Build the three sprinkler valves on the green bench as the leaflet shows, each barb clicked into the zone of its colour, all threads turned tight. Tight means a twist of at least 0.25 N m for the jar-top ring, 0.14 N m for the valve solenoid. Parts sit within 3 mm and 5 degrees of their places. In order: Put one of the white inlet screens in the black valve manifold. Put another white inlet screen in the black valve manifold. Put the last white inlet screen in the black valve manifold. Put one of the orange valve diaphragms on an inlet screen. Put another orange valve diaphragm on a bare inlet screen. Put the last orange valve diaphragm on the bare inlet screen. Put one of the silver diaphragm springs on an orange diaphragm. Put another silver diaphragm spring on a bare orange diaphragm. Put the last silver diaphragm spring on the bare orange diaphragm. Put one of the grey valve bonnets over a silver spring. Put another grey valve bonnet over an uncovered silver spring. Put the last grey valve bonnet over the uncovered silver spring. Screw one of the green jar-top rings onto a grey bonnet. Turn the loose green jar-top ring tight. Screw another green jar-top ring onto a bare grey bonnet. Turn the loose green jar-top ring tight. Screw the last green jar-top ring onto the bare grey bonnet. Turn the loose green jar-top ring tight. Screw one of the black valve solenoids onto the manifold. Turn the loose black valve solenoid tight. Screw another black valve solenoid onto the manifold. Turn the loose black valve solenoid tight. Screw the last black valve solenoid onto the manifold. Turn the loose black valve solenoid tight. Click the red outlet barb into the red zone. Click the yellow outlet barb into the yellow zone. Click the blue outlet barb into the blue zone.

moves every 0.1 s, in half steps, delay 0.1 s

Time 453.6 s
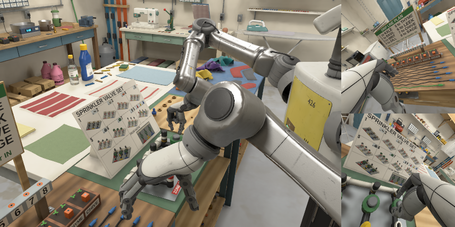C527 R508646494500600500431500572014t515529635i516573636m507547580r489544571e542558551 L498599344500600500600500503104t509510633i525388635m507387635r489387631e583575282

R473498603500498500500
R472498604
R473498605
R474500604501498501500
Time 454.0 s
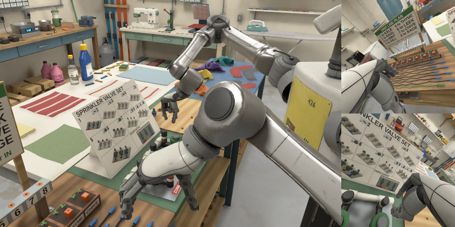C527 R501645517500600500430500571015t515529635i516573636m507547580r489544571e559556566 L498599344500600500600500503104t509510633i525388635m507387635r489387631e583575282

R473498603
R472498604499498501500e550500524
R472498604499498501500e543500520
R473498603e534504515
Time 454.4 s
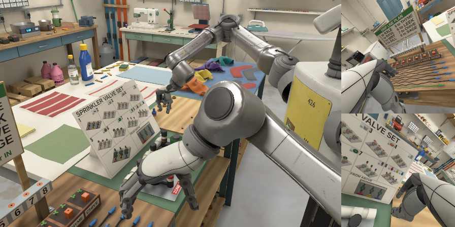C527 R495645540501600500429501570015t515529635i516573636m507547580r489544571e573557574 L498599344500600500600500503104t509510633i525388635m506387635r489387631e583575282

R473498603501498501500e528504512
R473498603
R472502601500498503500
R472506601500498503500
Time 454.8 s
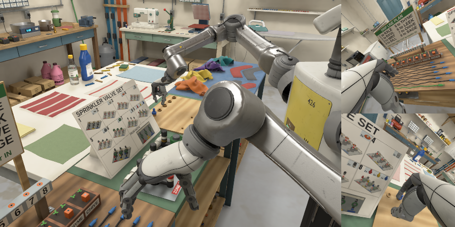C527 R488645563501600500428501569015t515529635i516573636m507547580r489544571e580558577 L498599344500600500600500503104t509510633i525388635m507387635r489387631e583575282

R473516594
R477530580
R481544562500498503500
R487554542
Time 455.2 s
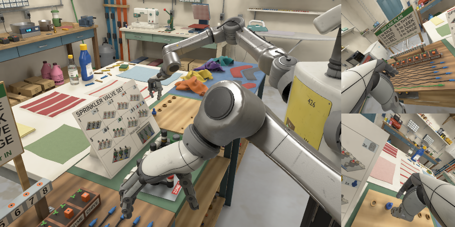C527 R482650584501600500427501568015t515529635i516573636m507547580r489544571e579561577 L498599344500600500600500503104t509510633i525388635m507387635r489387631e583575282

R494558522
R497556508e466520491
R499542499
hold
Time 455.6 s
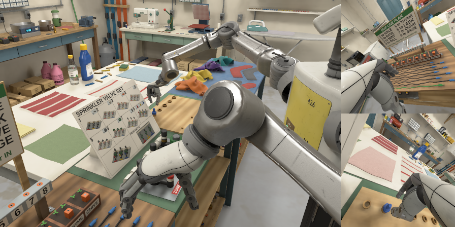C527 R480662591500600499426501567015t515529635i516573636m507547580r489544571e574566577 L498599344500600500600500503104t509510633i525388635m507387635r489387631e583575282

R503502494
hold
hold
R501498499
